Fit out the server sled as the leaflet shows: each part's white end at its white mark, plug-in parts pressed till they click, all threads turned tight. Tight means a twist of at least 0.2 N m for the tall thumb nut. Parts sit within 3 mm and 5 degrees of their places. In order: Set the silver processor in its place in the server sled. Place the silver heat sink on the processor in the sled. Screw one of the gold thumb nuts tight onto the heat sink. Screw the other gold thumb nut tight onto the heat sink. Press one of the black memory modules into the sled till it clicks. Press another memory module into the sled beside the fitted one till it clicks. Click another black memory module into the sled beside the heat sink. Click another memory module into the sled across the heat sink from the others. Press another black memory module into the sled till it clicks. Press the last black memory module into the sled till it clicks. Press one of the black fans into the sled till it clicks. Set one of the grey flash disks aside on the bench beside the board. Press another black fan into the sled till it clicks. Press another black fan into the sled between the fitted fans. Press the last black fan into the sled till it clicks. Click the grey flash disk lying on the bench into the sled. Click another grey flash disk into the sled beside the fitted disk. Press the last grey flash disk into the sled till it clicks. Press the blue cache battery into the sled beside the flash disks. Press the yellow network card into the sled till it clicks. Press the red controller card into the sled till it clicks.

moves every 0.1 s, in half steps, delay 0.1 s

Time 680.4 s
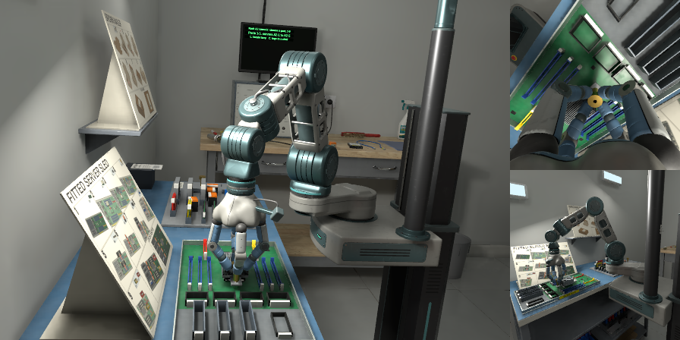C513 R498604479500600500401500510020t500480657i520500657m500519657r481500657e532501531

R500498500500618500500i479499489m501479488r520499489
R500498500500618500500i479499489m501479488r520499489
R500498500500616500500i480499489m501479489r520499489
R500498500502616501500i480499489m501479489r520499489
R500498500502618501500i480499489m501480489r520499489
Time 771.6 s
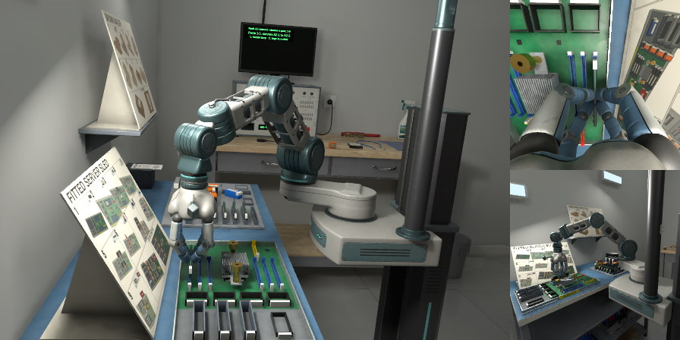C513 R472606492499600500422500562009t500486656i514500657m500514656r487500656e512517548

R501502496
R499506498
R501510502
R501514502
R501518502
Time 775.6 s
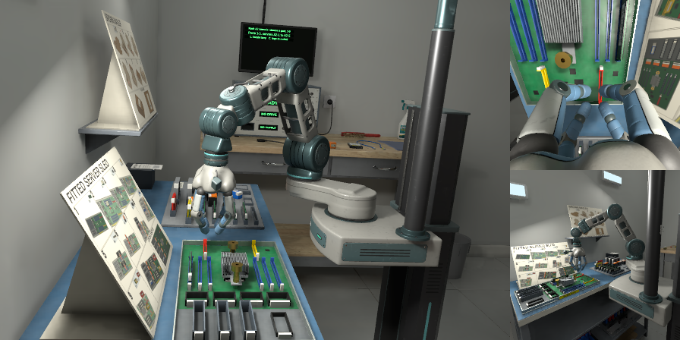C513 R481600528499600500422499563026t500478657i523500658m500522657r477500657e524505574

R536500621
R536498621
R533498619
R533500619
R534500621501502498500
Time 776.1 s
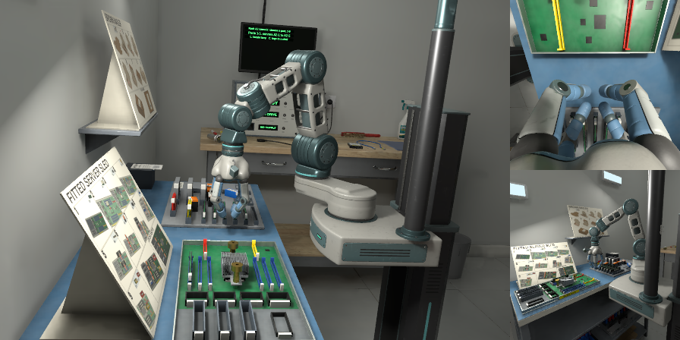C513 R491600564499600500422499563026t500478657i523500658m500522657r477500657e543498600

R533500619
R532500614
R528506602
R525514584
R518522561
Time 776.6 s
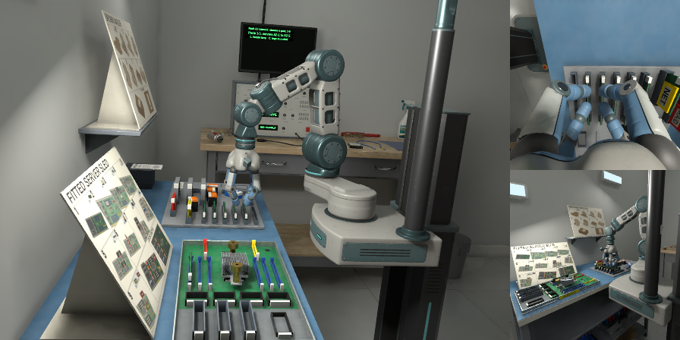C513 R499601592500600500423500564026t500478657i523500658m500522657r477500657e557497612

R509524539
R504520522
hold
hold
hold
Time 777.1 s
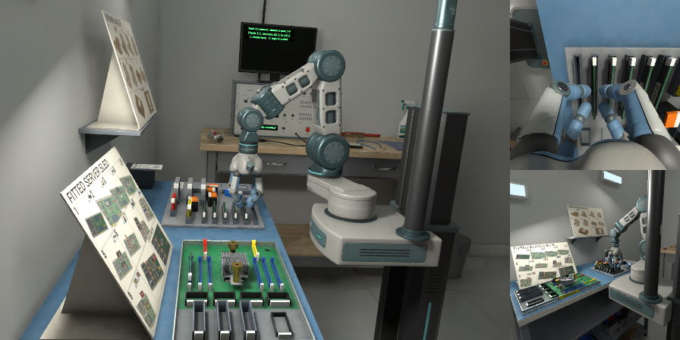C513 R501605598500600500423500564026t500478657i523500658m500522657r477500657e557497612

hold
R501504498i499500500m500499500r501500500
R501510498t500504498i493500497m500494497r506500497
R501514498498500501500t500501500i499500500m500499500r501500500
R502516499t500504498i493500497m500493497r507500497
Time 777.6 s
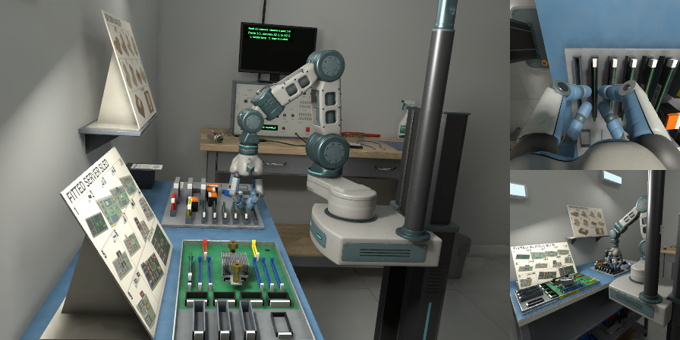C513 R501607597500600500423500564021t500480656i519500656m500519656r480500656e556497612

R501514502t500507497i488500495m500488495r512500495
R500510500t500510495i484500492m500484492r516500492
Rt500496502i506500503m500506503r494500503
Rt500493504i510500504m500510504r491500504
Rt500492504i511500504m500511504r491500504
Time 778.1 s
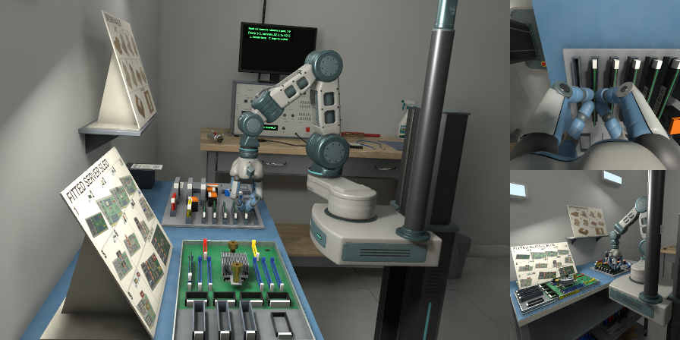C513 R501609597500600500423500564018t500481656i517500656m500517656r482500656e554497612

Rt500497501i506500502m500506502
Rt500501500i501500501m500501501r499500501
Ri498500500m500498500r501500500
hold
Rt500506499i493500499m500494499r507500499
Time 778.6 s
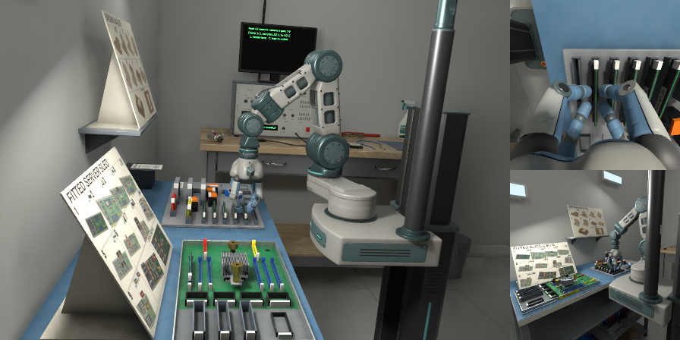C513 R501609597500600500423500564023t500479658i522500658m500521658r478500658e554497612

Rt500506500m500494500
Rt500505500i494500500m500495500r506500500
Rt500505500i495500500m500495500r505500500
Rt500500499i500500499m500499500r503500500
Rt500505497i492500496m500492496r507500496
Rt500510494i485500491m500485491r514500491
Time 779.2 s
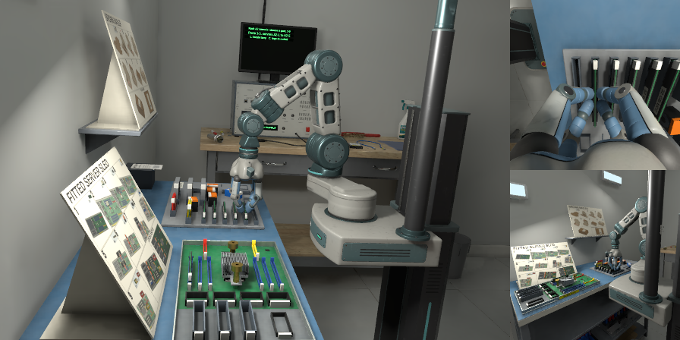C513 R501609597500600500423500564013t500484658i517500658m500516658r484500658e554497612

Rt500513493i479500488m500480488r519500488
Ri481500489
Rm500482490r517500490
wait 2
R500490500
R500476500
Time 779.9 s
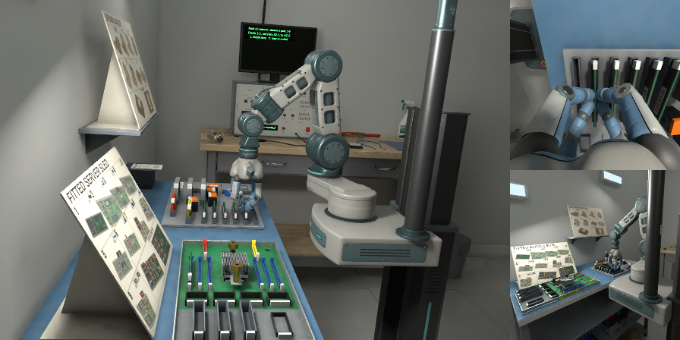C513 R501609597500600500423500564009t500487656i514500657m500514657r486500656e555497612

R499458498
R498450492
R495458476
R489474457
R483490434
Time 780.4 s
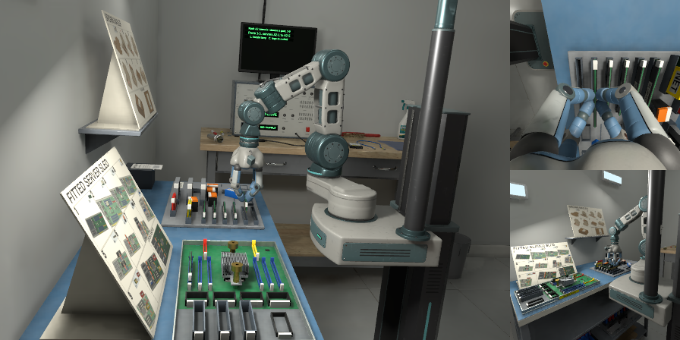C513 R501599595499600499423500564009t500487656i514500657m500514657r486500656e560496613

R478498413
R475500395
R471500381
R470500377e436512446
R472500377e438516439
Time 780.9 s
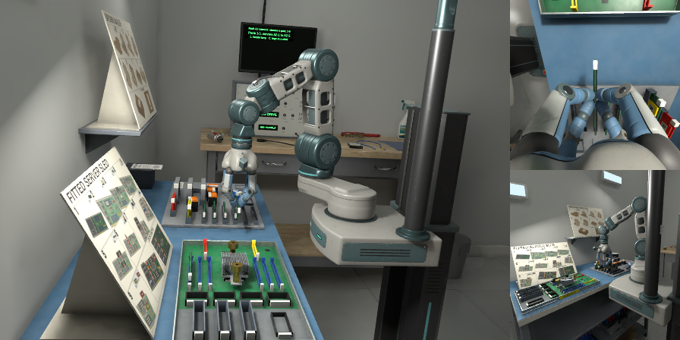C513 R494598568500600500423500564009t500487656i514500657m500514657r486500656e544498601

R474498378e440516432
R469500376498498501500e441518428
R469500376e444522423
R470500377e447526420
R470500377
